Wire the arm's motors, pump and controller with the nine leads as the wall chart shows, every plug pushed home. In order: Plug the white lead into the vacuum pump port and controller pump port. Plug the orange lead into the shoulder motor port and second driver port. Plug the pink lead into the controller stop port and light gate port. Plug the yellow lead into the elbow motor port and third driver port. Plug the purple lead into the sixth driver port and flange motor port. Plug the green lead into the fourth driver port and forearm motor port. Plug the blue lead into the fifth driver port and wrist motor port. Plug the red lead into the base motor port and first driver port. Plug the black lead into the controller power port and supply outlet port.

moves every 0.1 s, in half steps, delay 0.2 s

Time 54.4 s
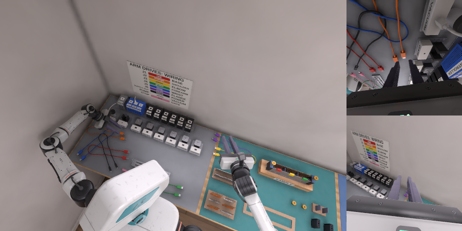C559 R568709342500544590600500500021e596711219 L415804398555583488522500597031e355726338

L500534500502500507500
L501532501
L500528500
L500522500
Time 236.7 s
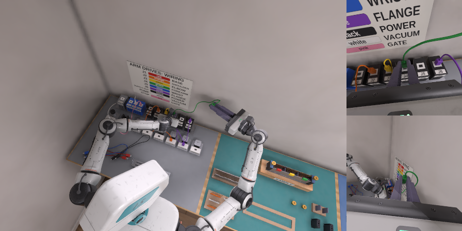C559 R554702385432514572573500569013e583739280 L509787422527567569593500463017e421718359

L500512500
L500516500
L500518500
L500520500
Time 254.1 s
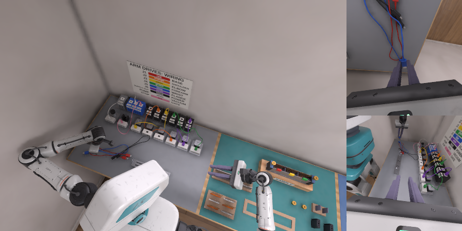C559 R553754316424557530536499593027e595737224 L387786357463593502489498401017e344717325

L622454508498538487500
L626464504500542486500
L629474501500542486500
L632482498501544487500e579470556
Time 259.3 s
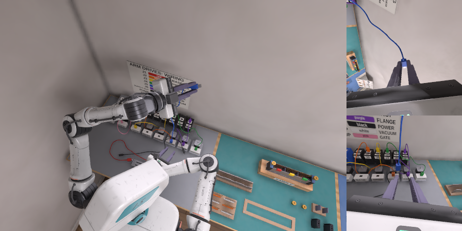C559 R502775351544557569584500446038e545717312 L523642366573534559479428567017e412662336

hold
hold
hold
hold
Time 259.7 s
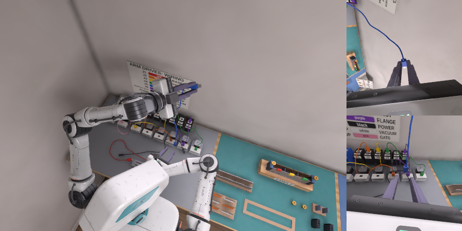C559 R502775351544557569585500447038e545717312 L523642366573534559479428567017e412662336

hold
hold
hold
hold
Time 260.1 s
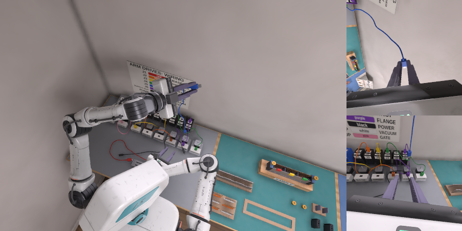C559 R502775351544557569585500447038e545717312 L523642366573534559479428567017e412662336

hold
hold
hold
hold
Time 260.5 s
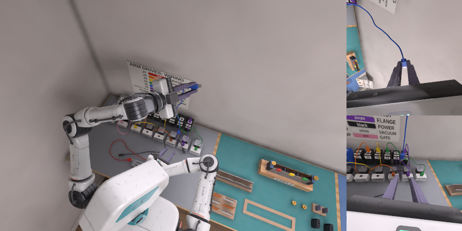C559 R502775351544557569585500447038e545717312 L523642366573534559479428567017e412662336

hold
hold
hold
hold
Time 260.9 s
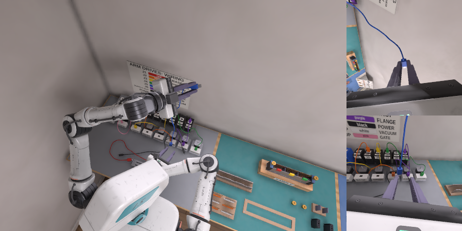C559 R502775351544557569585500447038e545717312 L523642366573534559479428567017e412662336

hold
hold
hold
hold
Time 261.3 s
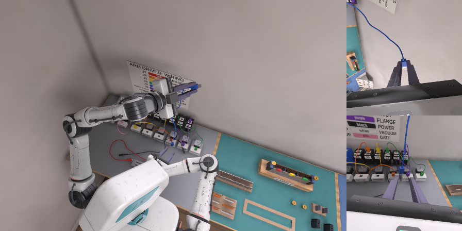C559 R502775351544557569585500447038e545717312 L523642366573534559479428567017e412662336

hold
hold
hold
hold
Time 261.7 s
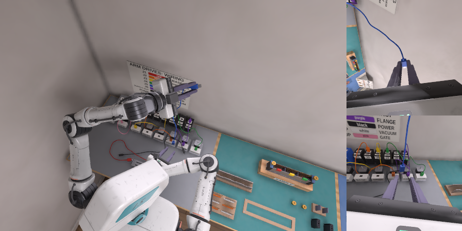C559 R502775351544557569585500447038e545717312 L523642366573534559479428567017e412662336

hold
hold
hold
hold
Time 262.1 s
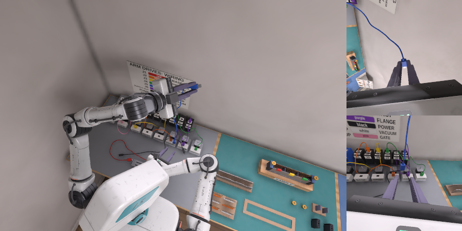C559 R502775351544557569585500447038e545717312 L523642366573534559479428567017e412662336

hold
hold
hold
hold
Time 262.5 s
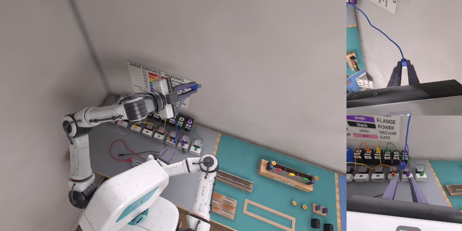C559 R502775351544557569585500447038e545717312 L523642366573534559479428567017e412662336

hold
hold
hold
hold
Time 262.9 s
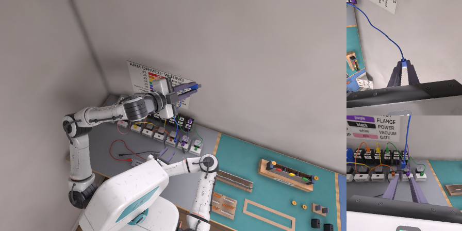C559 R502775351544557569585500447038e545717312 L523642366573534559479428567017e412662336

hold
hold
hold
hold
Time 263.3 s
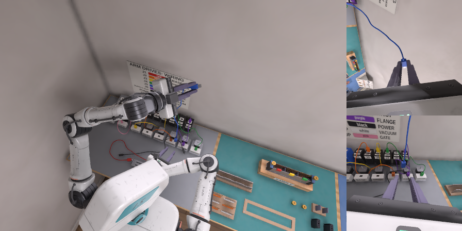C559 R502775351544557569585500447038e545717312 L523642366573534559479428567017e412662336

hold
hold
hold
hold
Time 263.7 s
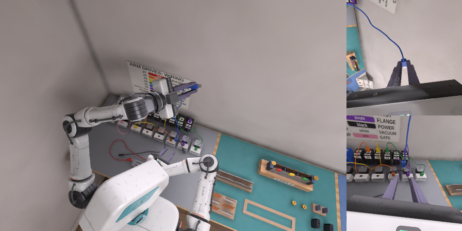C559 R502775351544557569585500447038e545717312 L523642366573534559479428567017e412662336

hold
hold
hold
hold
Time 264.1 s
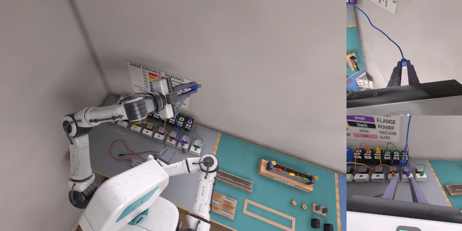C559 R502775351544557569585500447038e545717312 L523642366573534559479428567017e412662336

hold
hold
hold
hold
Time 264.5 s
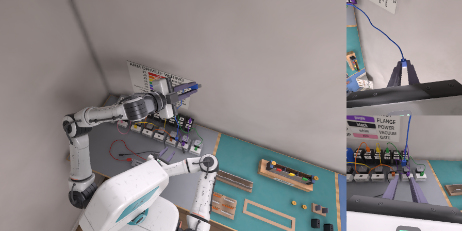C559 R502775351544557569585500447038e545717312 L523642366573534559479428567017e412662336

hold
hold
hold
hold
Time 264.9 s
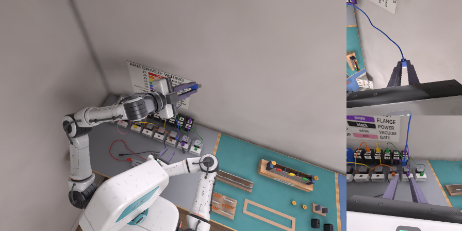C559 R502775351544557569585500447038e545717312 L523642366573534559479428567017e412662336

hold
hold
hold
hold
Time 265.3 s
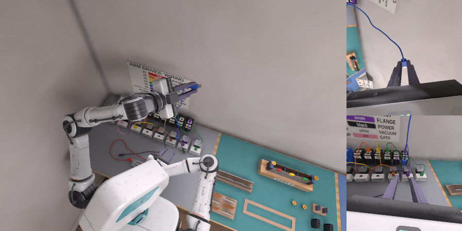C559 R502775351544557569585500447038e545717312 L523642366573534559479428567017e412662336

R512500519500488500500e522470491
R522502538500476500500e548444479
R528502543500472500500e552440472
R527502542500472500500e553446467
R525500543500472500500e556460465
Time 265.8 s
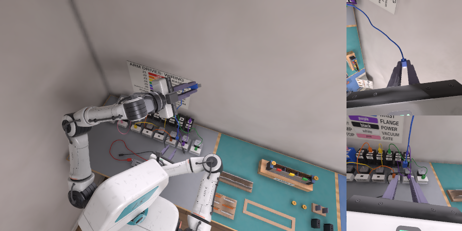C559 R506775356536557574590500456038e553708308 L523643366573534559479428567017e412662336

R524502542500474500500e557476463
R519502541500484500500
R514500538
R506498531
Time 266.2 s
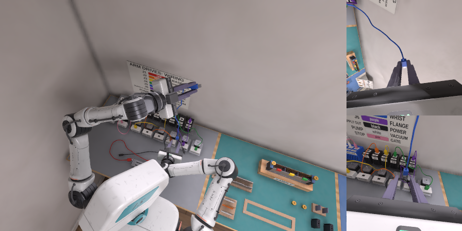C559 R511776366521557580597500475038e563702301 L523642366573534559479428567017e412662336

R503500520
hold
hold
R500500500500500500462
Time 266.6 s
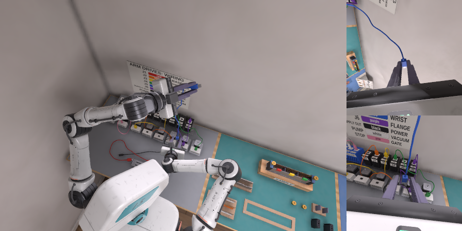C559 R513776371520557580597500476038e564703301 L523642366573534559479428567017e412662336

hold
hold
hold
hold
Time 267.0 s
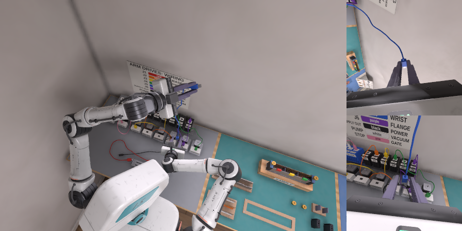C559 R513776371520557580597500476032e564703301 L523642366573534559479428567017e412662336

hold
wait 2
R502498510 L482510510502502510500
R505498521 L461522527503502523500
R505498535497502500500 L436538544504504537500
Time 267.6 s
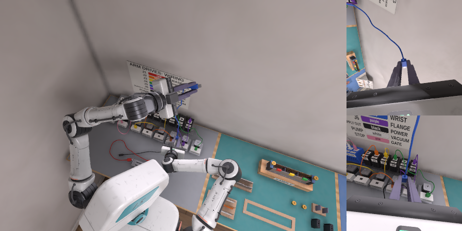C559 R513775372520557580597500476017e564703301 L522643366573535559480428566017e412662336

R508496544497504500500 L419554556505506547500
R510494548499504501500e489494506 L411562559504508551500
R508492549 L410566558503510552500
R510492551499504501500 L407560558500514552500e485506505
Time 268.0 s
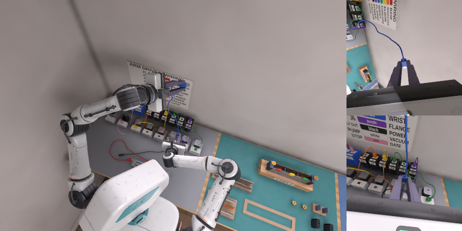C559 R514775380522558578596499473017e562703302 L508652376562552558505423564017e406664339

R511494552499506501500 L405554559499516554500e494502500
R510494551 L404552561497516552500e503504503
R510494548500504500500 L407556558499518551500e497510509
R510496545500504500500 L418556555514526543500e465524516
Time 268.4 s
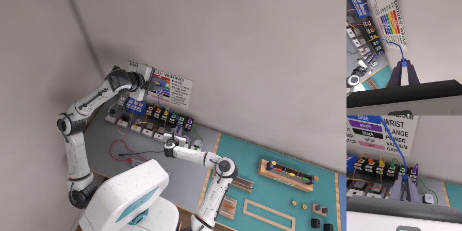C559 R517773392524559577595500470017e559703304 L484666391541576551545435561017e404666340

R508498541499504501500 L426556554528534535500e428540520
R508498538499504501500 L431558553536538529500e409552518
R507498537 L435562551539540529500
R507502537500502500500 L439568550538538530500
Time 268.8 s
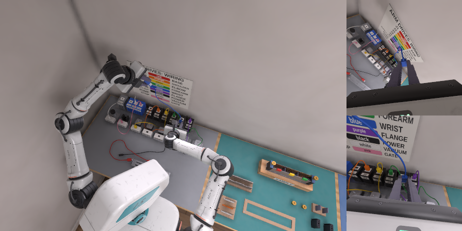C559 R519773401526560576594500467017e555704306 L469677402531577555571442540017e391674344

R508504538500504500500 L439574550539536531500
R507506537500504500500 L439580550538534533500
R507510534 L439586547538532533500
R506518528500502500500 L446590542538530536500e424564472
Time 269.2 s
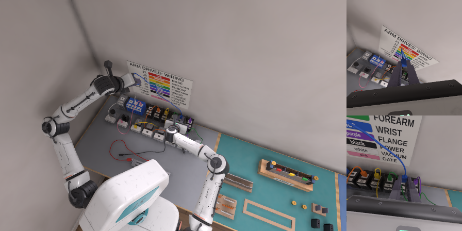C559 R521773409528561574594500465017e551707309 L456693413532566568589455500017e371690344

R505524524500502500500 L454590537538528536500
R503526514500502500500 L467580526535524536500
R503530506 L478566518531520532500
R500526500 L488548510517512519500
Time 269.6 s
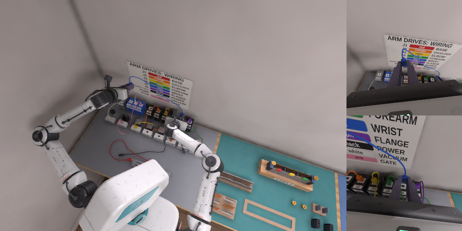C559 R522778415529561574593500463017e547712311 L444713422533553578594485471017e357703338

R500520500 L492534506506504506500
R500510500 L494516503
L499504501500500500500
L500500500
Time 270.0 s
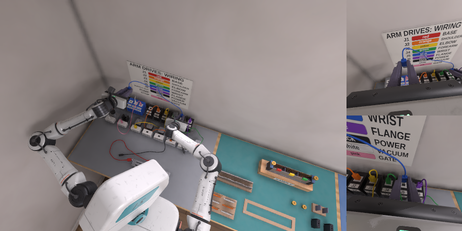C559 R522783415529561574593500463017e546715311 L442722424533548582593500463017e354707336

hold
hold
hold
hold
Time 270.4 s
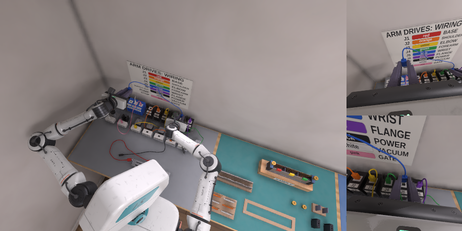C559 R522783415529561574593500463017e546715311 L442723424533548582593500463017e354707336

R503504500500502500500
R506508500
R503512500e496500502
R501512501
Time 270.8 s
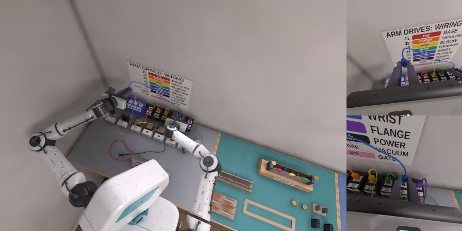C559 R522783415530561573593500462017e546715311 L442723424533548582593500463017e354707336

R500510500
R499512499 L500500500
R500510500
R500510500
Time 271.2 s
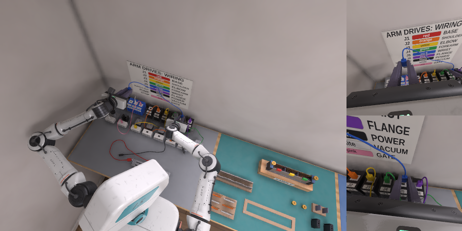C559 R523786415530561573593500462017e546716312 L442723424533548582593500463017e354707336

R500512500
R499512501
R500512500
R500516500
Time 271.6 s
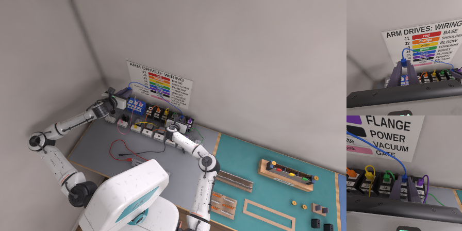C559 R523788415530561574593500462017e545718312 L442722424533548582593500463017e354707336

R500520500
R500520500
R500522500
R500526500
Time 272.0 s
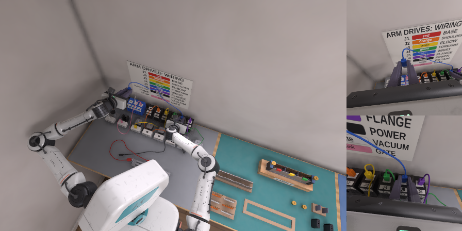C559 R523789415530560574593500462017e545719312 L442722424533548582593500463017e354707336

R500530500
R500534500
R500530500
R500536500
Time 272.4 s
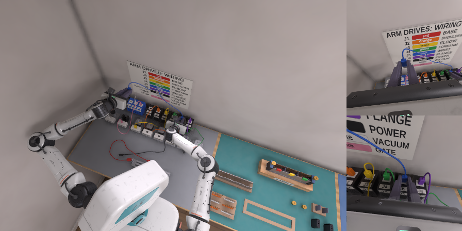C559 R523791415531559575593500462017e545720312 L442722423533548582593500463017e354707336

R500540500
R500546500
R500506503496500502500
hold
